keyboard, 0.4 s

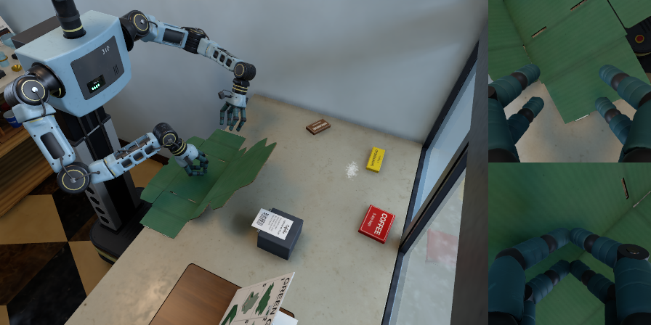R -160 979 878, 45 89 11, 79 -45 42, 0, tips 19 -6 129, 19 8 129, -19 7 130, -19 -7 130. L -55 936 1083, -27 84 -47, -56 26 79, 54, tips 19 35 131, 19 -35 131, -19 -35 131, -19 35 131. Base. Camera 1024, 0 73 68, 100 0 0

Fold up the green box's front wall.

R> d5 r1 s2 i17 e11 j7 thumb 0 -3 2 index 0 4 3 middle 0 4 3 ring 0 -4 3 L> a30 f8 s16 k3 q18 j8 x1
